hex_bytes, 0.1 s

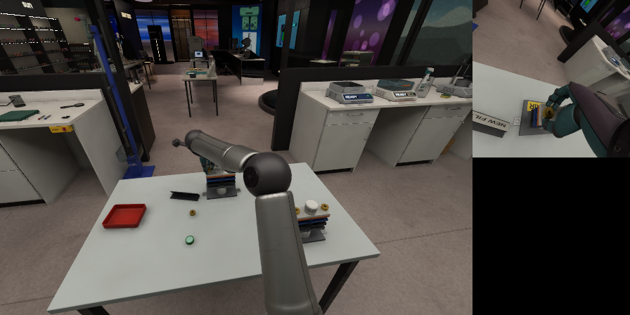R -126 518 699, -1 100 0, 27 1 96, 25, tips 16 27 124, 24 67 125, 6 67 125, -10 40 60, -21 39 54. Base. Camera 672, 0 54 84, 100 0 0

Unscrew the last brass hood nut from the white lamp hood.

8008008007FB7F985CC9F7FA7E17FB8007F4800800800800800800800800800800800800800
